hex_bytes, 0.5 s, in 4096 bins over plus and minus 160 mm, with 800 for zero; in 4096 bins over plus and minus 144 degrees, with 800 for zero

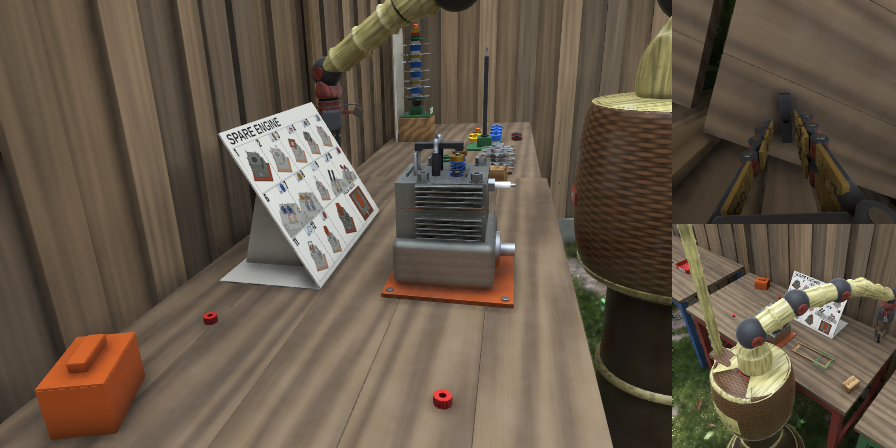R -29 338 1430, 0 100 -1, 12 -1 -99, 30. Base. Camera 381, -2 33 94, 100 7 0

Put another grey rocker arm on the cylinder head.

7F67F780B7FD802800C51800800800
